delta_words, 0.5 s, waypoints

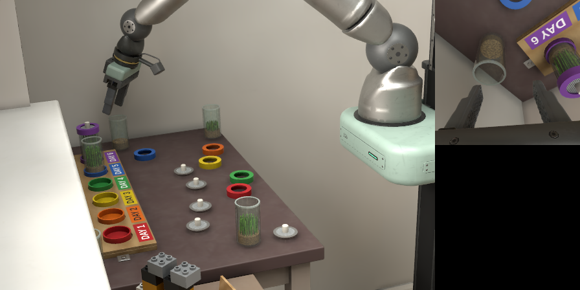R -292 532 1717, -36 93 11, -29 0 -96, 62. Camera 659, -2 36 93, 100 5 0

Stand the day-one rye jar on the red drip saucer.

R right 4 down 11 away 23 tipaway 1 cw 4 tipleft 1
